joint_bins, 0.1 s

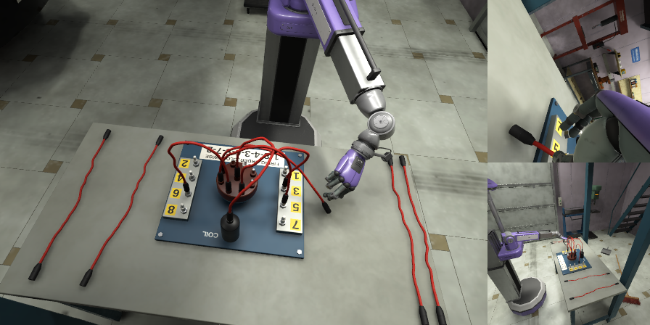R joints -21 76 170 -57 -56 48, 769 123 87, 9 -50 -86, 97 -15 19, 27, tips 15 27 122, 24 69 123, 6 69 123, -8 32 79, -18 32 70. Torso joints 715. Base. Camera 1218 -94 823, -57 -5 -82, -13 99 2

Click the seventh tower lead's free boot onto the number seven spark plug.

127 129 142 133 114 134 74 128 128 128 128 128 128 128 128 128 128 128 128 128 128 128 128 128 128 128
